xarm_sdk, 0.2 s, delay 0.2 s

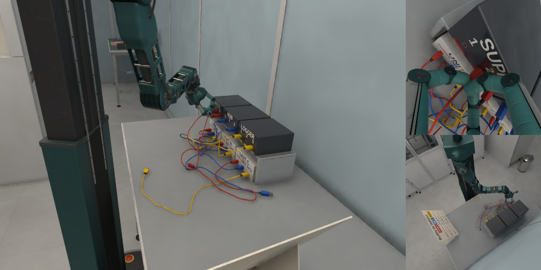R 286 464 142, 63 25 -73, 66 -67 34, 7, tips 0 -15 136, -4 -3 127, -14 8 136. Base. Camera 328 -772 596, -6 90 -42, 100 8 3
arm.set_servo_cartesian([285.7, 464.1, 141.6, 154.9, -36.2, 60.2])
arm.set_gripper_position(43)
arm.move_thumb(0.0, -15.2, 136.4)
arm.move_index(-4.5, -2.6, 127.2)
arm.move_middle(-13.6, 7.8, 136.1)
base.move(0.0, 0.0, 0.0)

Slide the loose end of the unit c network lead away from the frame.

arm.set_servo_cartesian([270.8, 457.9, 150.5, 155.0, -36.2, 60.2])
arm.set_gripper_position(127)
arm.move_thumb(0.0, -20.6, 136.4)
arm.move_index(14.7, 8.0, 134.6)
arm.move_middle(-18.8, 10.9, 136.1)
base.move(-0.2, 0.0, 0.0)
